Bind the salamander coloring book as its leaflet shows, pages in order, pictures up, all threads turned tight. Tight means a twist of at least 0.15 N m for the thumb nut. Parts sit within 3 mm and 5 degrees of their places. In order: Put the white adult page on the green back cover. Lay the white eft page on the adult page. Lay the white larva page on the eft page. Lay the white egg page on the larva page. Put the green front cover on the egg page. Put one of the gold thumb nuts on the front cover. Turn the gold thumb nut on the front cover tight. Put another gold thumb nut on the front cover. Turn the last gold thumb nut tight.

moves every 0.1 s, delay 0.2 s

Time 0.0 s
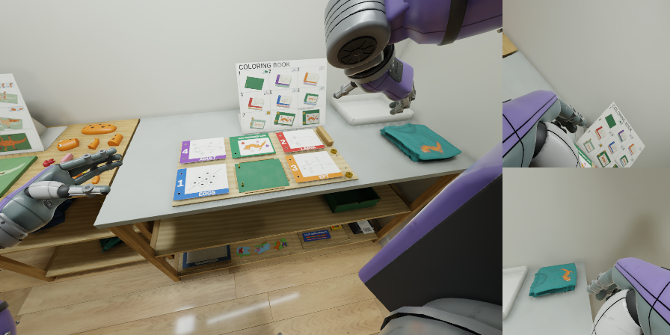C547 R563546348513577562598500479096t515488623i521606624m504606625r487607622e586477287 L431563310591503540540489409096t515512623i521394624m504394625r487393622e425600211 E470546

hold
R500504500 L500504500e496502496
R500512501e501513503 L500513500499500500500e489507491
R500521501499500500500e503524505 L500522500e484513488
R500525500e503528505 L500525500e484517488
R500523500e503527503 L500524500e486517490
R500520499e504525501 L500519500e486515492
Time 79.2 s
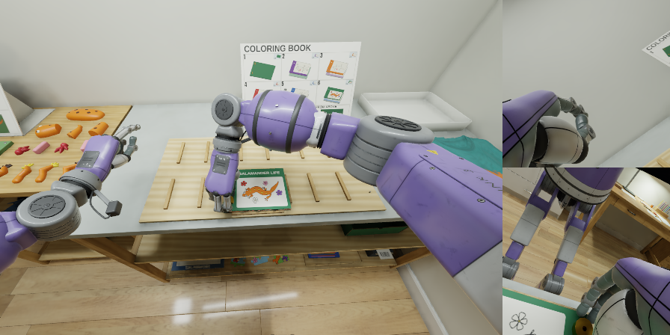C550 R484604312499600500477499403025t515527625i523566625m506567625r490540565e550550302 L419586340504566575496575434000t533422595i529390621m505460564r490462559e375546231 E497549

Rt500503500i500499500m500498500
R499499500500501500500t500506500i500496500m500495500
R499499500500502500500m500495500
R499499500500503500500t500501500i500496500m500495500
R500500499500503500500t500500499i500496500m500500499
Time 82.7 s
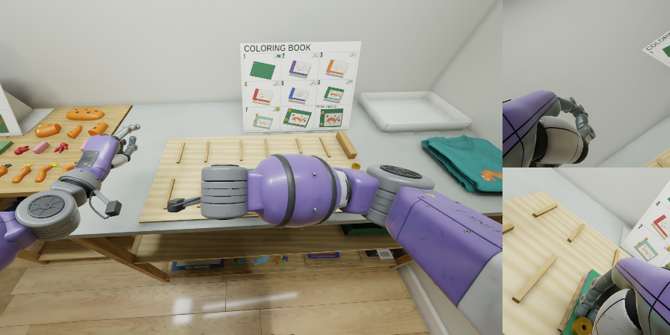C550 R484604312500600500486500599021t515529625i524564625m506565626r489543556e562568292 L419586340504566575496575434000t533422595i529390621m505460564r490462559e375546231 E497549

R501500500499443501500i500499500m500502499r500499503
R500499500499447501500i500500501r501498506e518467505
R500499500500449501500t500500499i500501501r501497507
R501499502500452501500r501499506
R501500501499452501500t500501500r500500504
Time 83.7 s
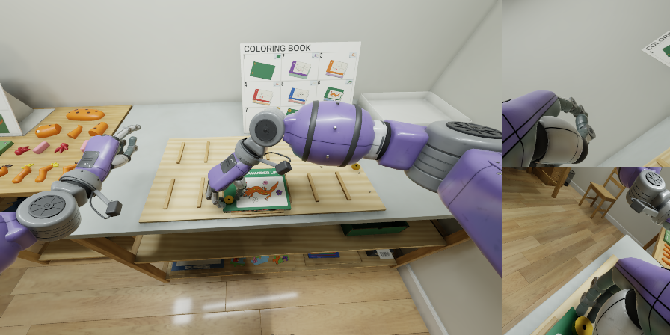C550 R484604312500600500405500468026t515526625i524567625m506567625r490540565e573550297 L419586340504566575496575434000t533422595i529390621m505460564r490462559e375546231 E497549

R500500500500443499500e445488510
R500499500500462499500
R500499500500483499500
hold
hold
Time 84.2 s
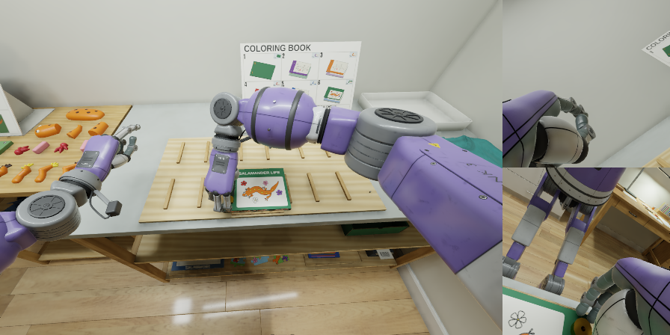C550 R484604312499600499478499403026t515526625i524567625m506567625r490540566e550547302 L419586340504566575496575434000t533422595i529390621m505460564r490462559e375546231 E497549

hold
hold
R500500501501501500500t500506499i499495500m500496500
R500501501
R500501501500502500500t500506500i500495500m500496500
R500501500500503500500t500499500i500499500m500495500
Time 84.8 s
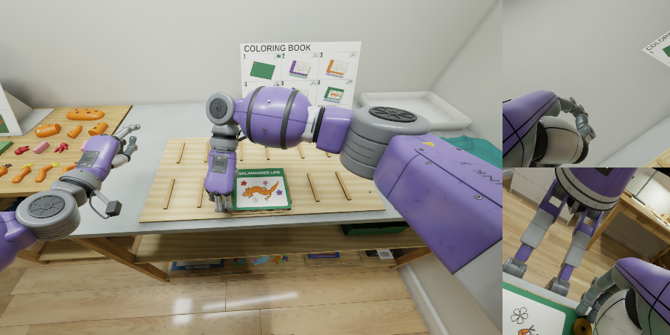C550 R484604312500600499481499402025t515527625i524567625m506567625r490540566e548547303 L419586340504566575496575434000t533422595i529390621m505460564r490462559e375546231 E497549

R500500500500504500500t500503499i500498499m500499499
R501500500500505500500t501509497i499495498m500498498r500501498
R501500500500510500500t501513496i499495498m500497498r500500497
R500500500500518500500t501509498i499496499m500497499e517500499
R500500500500534500500r500500497
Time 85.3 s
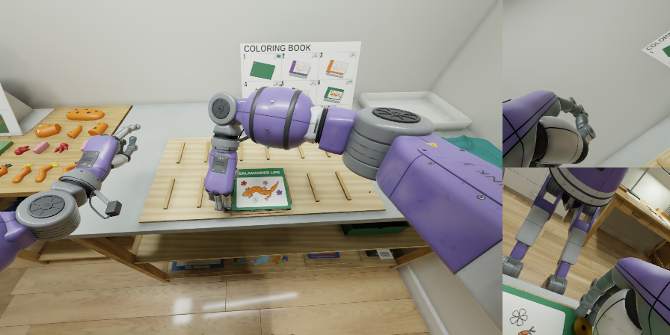C550 R484604312500600500476500403019t515529624i524563625m506563625r490540566e550548302 L419586340504566575496575434000t533422595i529390621m505460564r490462559e375546231 E497549

R500500500500548500500t502508498i499495499r500500497e545501493
R500500500500557500500t503509498m499496499
R500500500500557500500t503510497i499494498r500500497
R500500501500554501500t503511497i499493498m500495498e540492489
R500500501500549501500t502512497r500501497
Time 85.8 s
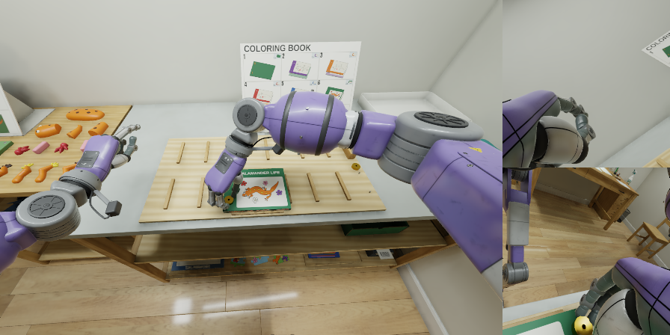C550 R484604312501600501422501437018t514531624i524563625m506563625r490540561e566548300 L419586340504566575496575434000t533422595i529390621m505460564r490462559e374546231 E497549

R500500500500547501500e522498491
R500500499500545501500
R500500499500546501500r500501499
R500500500500549500500
R499500501500553500500
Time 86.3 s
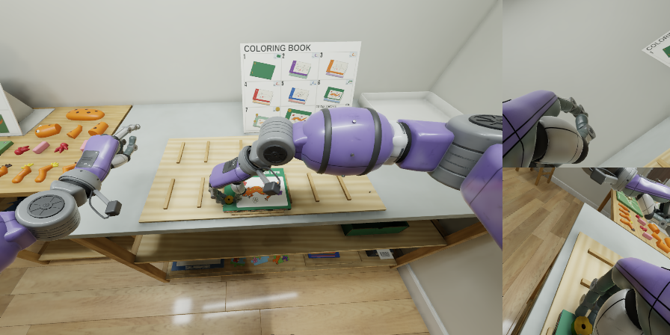C550 R484605312501600500402501519017t514531624i524563625m507562624r490541557e580547295 L419586340504566575496575434000t533422595i529390621m505460564r490462559e375546231 E497549

R499500501500556500500t504512497r499501499
R499500501501559500500e460526505
R500500501501560500500
R500500501501557499500e447522503
R500499501500541499500
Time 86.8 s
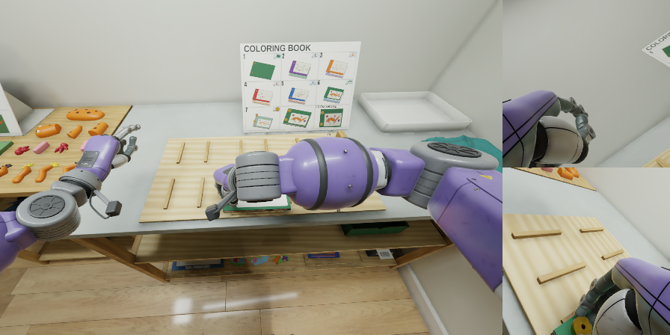C550 R484605312499600499457501590017t515530624i524562625m507562624r490543556e571559295 L419586340504566575496575434000t533422595i529390621m505460564r490462559e374546231 E497549

Rt503513496m499498499
R500500501500505499500
hold
hold
R500500501500498499500t503511497i499495499
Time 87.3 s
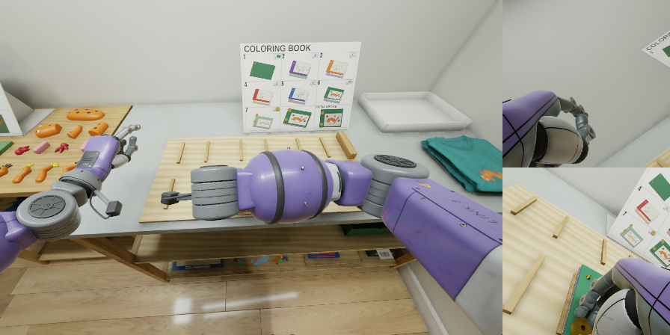C550 R484604312498600500512500599017t515530624i524562625m506561624r489543556e557565295 L419586340504566575496575434000t533422595i529390621m505460564r490462559e375546231 E497549

R500500501500495499500t501505499i500498500m500499500
R500500501500491499500t500499500i500501500m500501500
R500500501500483499500t500499500
R500500501499467499500t500499500i500502500m500502500e530485501
R500501500499451499500t500499500i500503500m500503500
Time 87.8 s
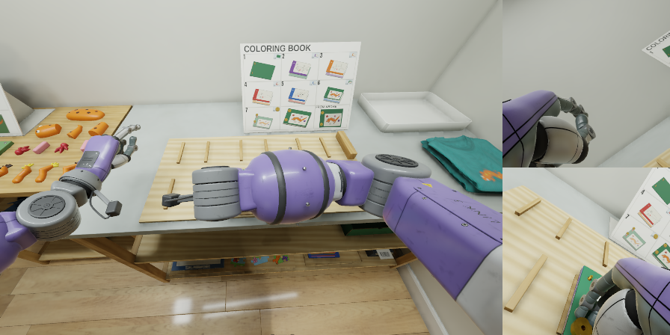C550 R484604312499600500506500600019t515528625i524563626m506561624r489543556e558565295 L419586340504566575496575434000t533422595i529390621m505460564r490462559e375546231 E497549

R501500500500443500500t500499500e548474496
R501500500500441500500
R501500500499444500500
R500500499499448500500i500501500r500499503e517467503
R500500500499452501500m500501501r501498506
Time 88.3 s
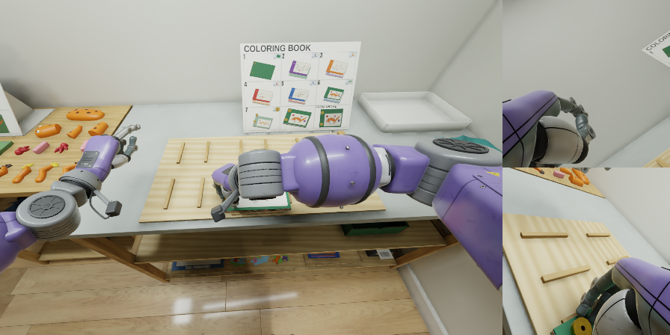C550 R484605312501600500433500574024t515526625i524566625m506565624r489543556e576555294 L419586340504566575496575434000t533422595i529390621m505460564r490462559e374546231 E497549

R501499501499455501500r501498508
R500500501499458501500m501502501
R500499501500456501500r500499504
R499499500500452501500
R500500500499450500500r500500502
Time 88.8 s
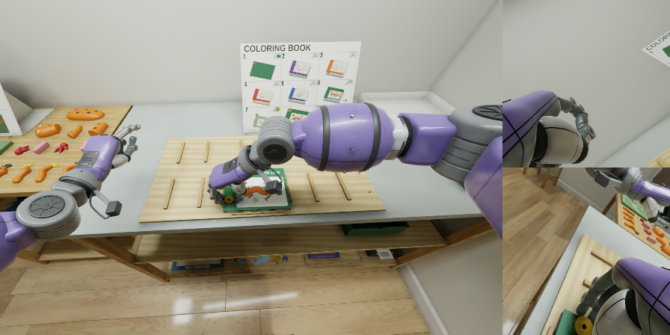C550 R484605312501600500400501500025t515526625i524567625m506566625r490540563e579543296 L419586340504566575496575434000t533422595i529390621m505460564r490462559e375546231 E497549

R499500499499445500500e456506512
R499500499500443500500
R500500500500441500500
R500500500500449499500e449495506
R500500500500470499500
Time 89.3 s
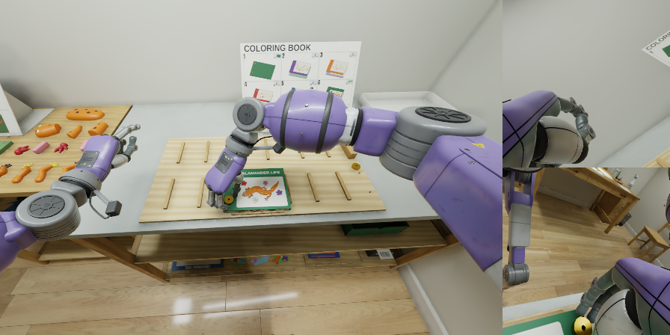C550 R484604312499600500438499421026t515526625i524567625m507567625r490540566e561546301 L419586340504566575496575434000t533422595i529390621m505460564r490462559e375546231 E497549

hold
hold
R500500500500500499500
hold
R500500500
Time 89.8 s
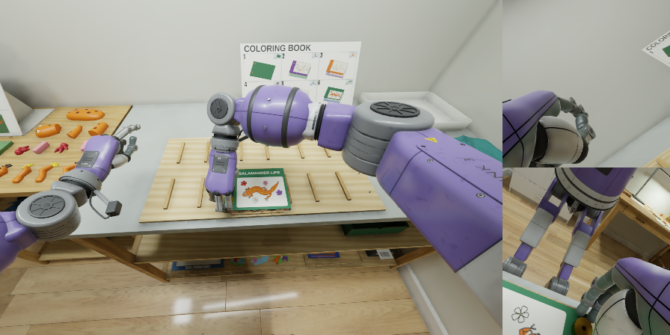C550 R484604312499600499481499402026t515526625i524567625m507567625r490540566e548546303 L419586340504566575496575434000t533422595i529390621m505460564r490462559e374546231 E497549

Rt500505500i500495500m500495500
Rt500506500
R500500500501501500500t500506500i500495500m500494500
R500500500501502500500t500500499i500495500m500497500
R500500500500503500500t500506498i499498499m500498499
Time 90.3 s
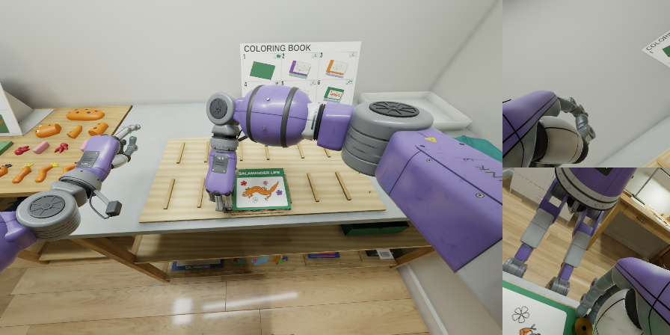C550 R484604312500600499481499402022t515528625i524564625m507565626r490540566e548546303 L419586340504566575496575434000t533422595i529390621m505460564r490462559e375546231 E497549

R500500500500504500500t501511497i499496499m499496498r500500498
R500500500500507500500t501516496i499495498m499494497r500500497
R500500500500512500500t502515496i499494498
R500500500500523500500m500493497r500500497
R499500500500539500500r500500497e536501496
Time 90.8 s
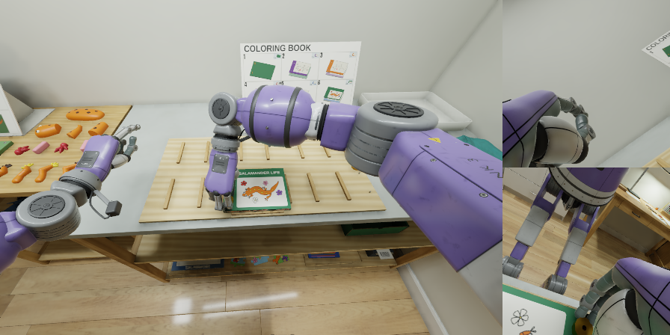C550 R484604312500600500476500403018t515529624i524562626m506563626r490540565e550546303 L419586340504566575496575434000t533422595i529390621m505460564r490462559e375546231 E497549

R500500500500552500500
R500500500500558501500r500500497e552496489
R500500500500556501500
R500500500500550501500i499493498r500501497
R500500500500545501500
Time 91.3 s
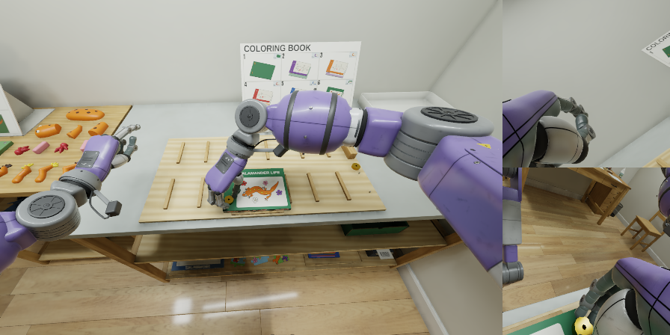C550 R484605312501600500418501442017t515530624i524562625m506562625r490540560e568546300 L419586340504566575496575434000t533422595i529390621m505460564r490462559e374546231 E497549

R500500500500542501500
R500500500499540500500r500501498
R500500500499541500500
R500500500500546500500
R500500501500551500500
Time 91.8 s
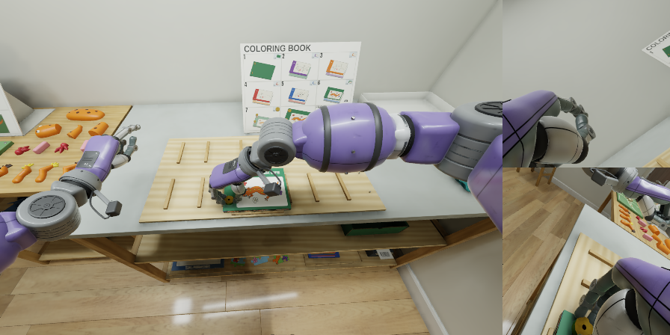C550 R484605312501600500402501518017t515530624i524562625m506562625r490542557e580542296 L419586340504566575496575434000t533422595i529390621m505460564r490462559e375546231 E497549

R499500501500555500500
R499500502501558500500
R500500501501559500500e453526506
R500500501501559499500
R500499501500546499500
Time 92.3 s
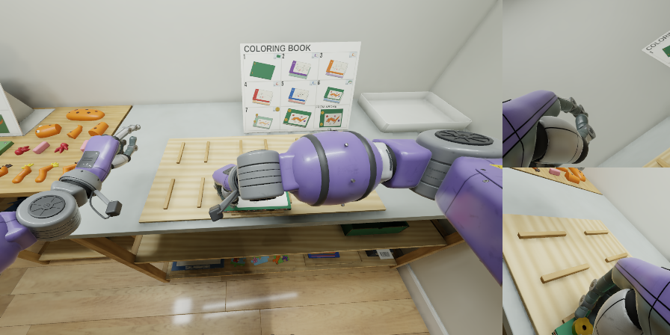C550 R484605312500600499452501588017t515530624i524561625m506562625r490542556e572554296 L419586340504566575496575434000t533422595i529390621m505460564r490462559e375546231 E497549

R500499501500523499500
hold
R501500500t502512497i499496499m500495498r499501500
Rt502514496i499495498m500494497
R500500500500500499500t502512497i499496498m500495498
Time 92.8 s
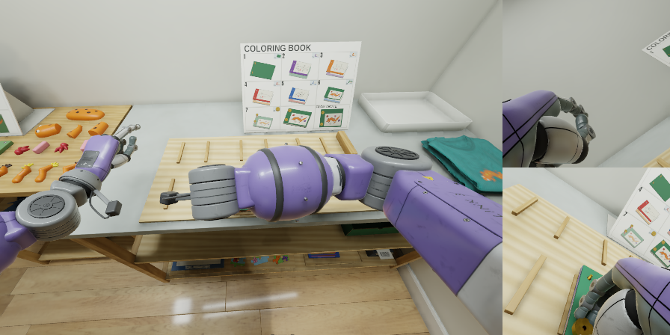C550 R484604312499600500511500599017t514530624i524561625m506562625r490542556e557562297 L419586340504566575496575434000t533422595i529390621m505460564r490462559e375546231 E497549

R500500501500499499500t501506499i499498499m500497499
R500500501500498500500t500499500i500500501m499500500r501499500
R500499501500493500500i500501500m500501500
R500500500500488500500t500499500i500502500m500502500e512492502
R500500500500474500500t500499500i500503500m500503500
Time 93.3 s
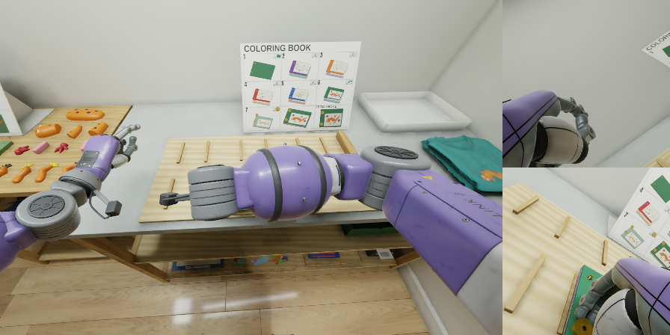C550 R484604312500600500510500600019t514528625i524562625m507563625r489543556e557562297 L419586340504566575496575434000t533422595i529390621m505460564r490462559e375546231 E497549

R500500500500457500500t500498500i500503500m500503500
R501500500500445500500e548476495
R501501499499441500500
R500500499499444501500t501500500i500502500m500501500r500499504
R500500499499447501500t501501499r500499505e521468500
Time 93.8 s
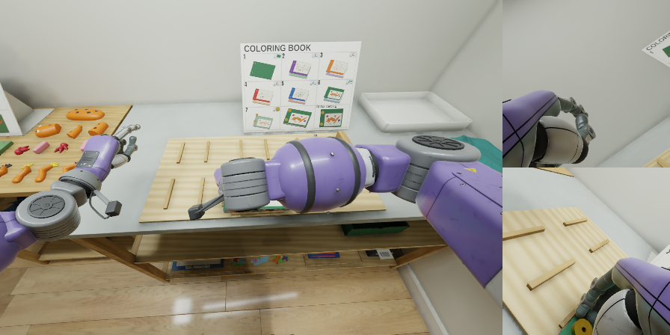C550 R484604312500600500465500594025t514526625i524565625m506566625r490542556e571555296 L419586340504566575496575434000t533422595i529390621m505460564r490462559e375546231 E497549

R500499500499452501500r500499505
R501499501500455501500t500501500r500499506
R500499501499459501500
R500499501499459501500r500500504
R499500500499455501500e483521503
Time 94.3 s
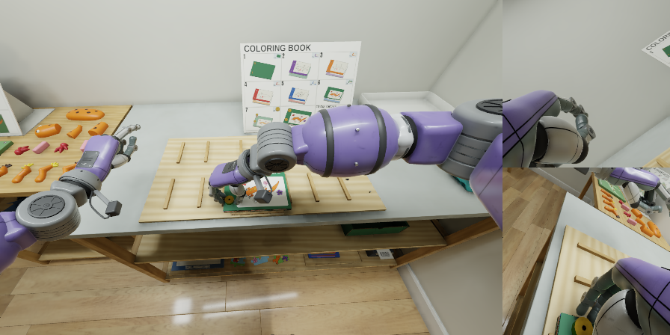C550 R484605312501600500402501521026t515526624i524567625m507567625r490541562e580540297 L419586340504566575496575434000t533422595i529390621m505460564r490462559e375546231 E497549

R499500499500452501500
R499501499499447500500
R500500500500444500500
R500500499500441500500
R500500500500441500500e444495508
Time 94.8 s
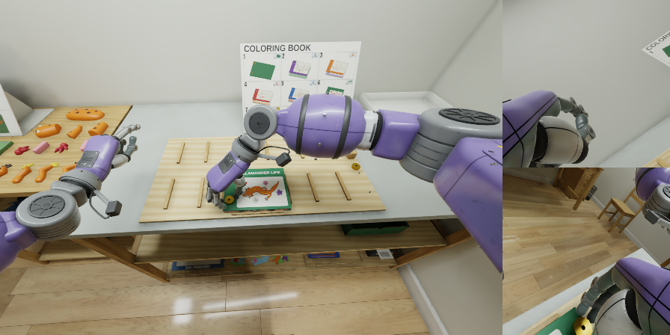C550 R484604312500600500417500444026t515527625i524567625m507567625r490541566e569546300 L419586340504566575496575434000t533422595i529390621m505460564r490462559e374546231 E497549

R499499500500459499500
R500499500501482499500
R501500500501496499500
hold
Rt500503500i500499500m500498500
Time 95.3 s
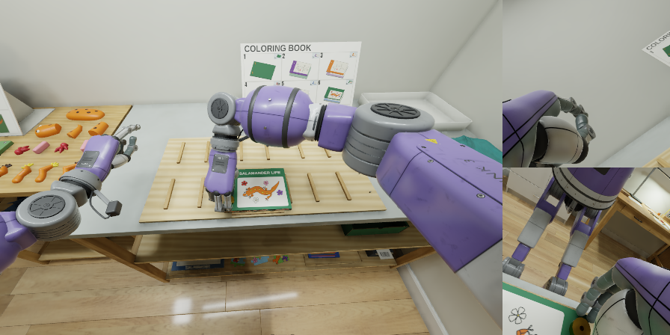C550 R484604312499600499480499402026t515526625i524567625m507567625r490541566e549546303 L419586340504566575496575434000t533422595i529390621m505460564r490462559e375546231 E497549

R500501501t500506500i500496500m500495500
R501501501500501500500
R501500500500502500500t500500499i500495500m500495500
R501500500500503500500i500495500m500499500
R500500500500503500500i500495500
